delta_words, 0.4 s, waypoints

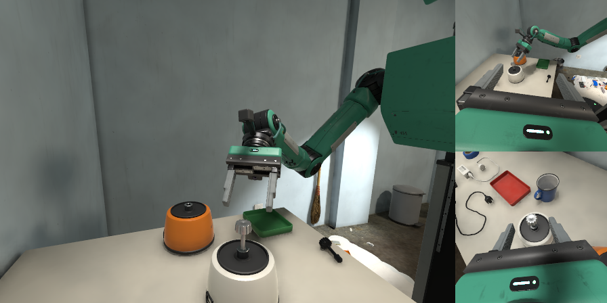R 38 167 382, -21 62 -75, -96 1 28, 70. L 362 -33 160, -60 25 76, 80 24 56, 110. Camera 348, 0 19 98, 100 -1 0

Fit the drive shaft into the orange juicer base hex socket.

R left 8 down 34 near 26 cw 1 close 19 L right 0 tipaway 0
